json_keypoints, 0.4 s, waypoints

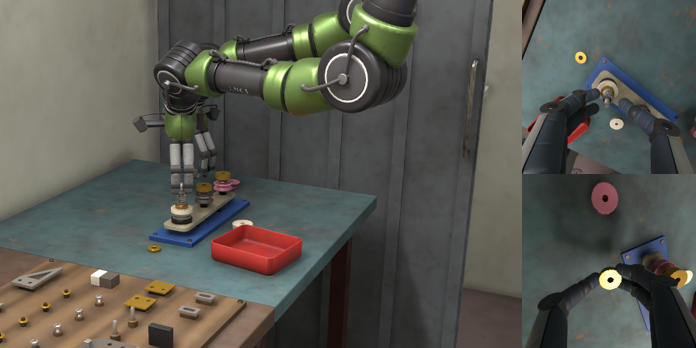R 648 -147 58, -16 5 -99, -95 28 17, 19, tips 0 -19 144, 12 17 144, -12 18 145. L 570 59 106, 0 1 -100, 52 -85 -1, 25, tips 0 22 146, 12 -21 147, -12 -21 146. Base. Camera -99 1277 560, 37 -88 -30, -92 -39 2
{"right": {"points": [668.2, -152.5, 176.4, 666.9, -152.1, 54.8, 630.1, -141.4, 61.4], "thumb": [0.0, -18.7, 143.6], "index": [11.5, 17.0, 144.3], "middle": [-11.5, 17.6, 144.9]}, "left": {"points": [569.9, 58.3, 225.7, 581.8, 39.6, 105.6, 558.1, 78.4, 105.8], "thumb": [0.0, 21.8, 145.6], "index": [11.5, -20.7, 146.9], "middle": [-11.5, -20.7, 146.3]}, "base": [0.0, 0.0, 0.000]}

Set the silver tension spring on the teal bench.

{"right": {"points": [668.3, -152.3, 176.5, 659.6, -149.7, 56.3, 637.5, -143.3, 60.3], "thumb": [0.0, 7.1, 131.2], "index": [11.5, -3.9, 134.4], "middle": [-11.5, -6.2, 133.1]}, "left": {"points": [568.8, 59.3, 205.1, 580.9, 40.2, 85.1, 557.2, 79.1, 85.2], "thumb": [0.0, 21.9, 145.5], "index": [11.5, -20.5, 146.6], "middle": [-11.5, -20.9, 146.2]}, "base": [0.1, 0.1, 0.000]}
